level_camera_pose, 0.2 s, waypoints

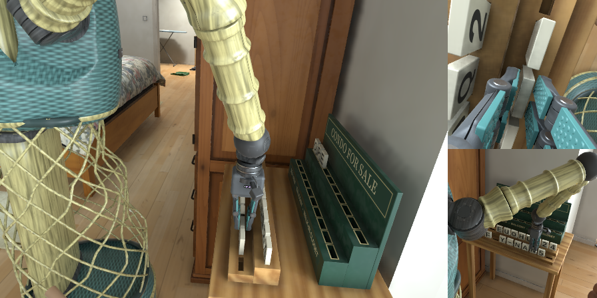R 81 503 683, -1 100 0, -100 -1 6, 19. Base. Camera 581, 2 40 92, 100 -6 0
R520626421499600500400499506019 B500500500

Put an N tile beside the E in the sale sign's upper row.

R520626421499600500400499506009
